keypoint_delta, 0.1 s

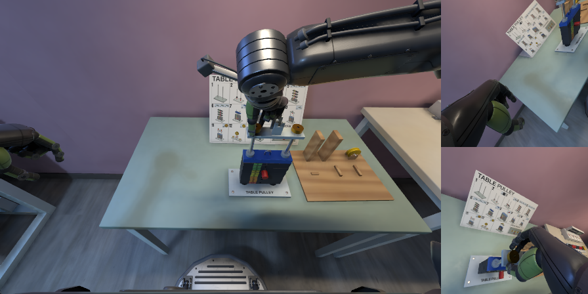R 91 288 326, 0 100 1, 47 -1 88, 27, tips 13 25 124, 24 68 125, 5 67 125, -10 40 62, -21 39 56. L -394 308 213, 1 100 0, -43 1 -90, 23, tips 15 -20 125, 15 -74 125, 6 -43 74, -10 -40 66, -21 -39 60. Base. Head 0 49. Camera 584, 0 75 66, 100 0 0

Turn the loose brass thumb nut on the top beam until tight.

R501500500520499488481500508t500498499i500500500m500502499r500500500l500500500 L501500500502499504498499496t500500500i500499500m500500500r500500499l500500500 B500500500
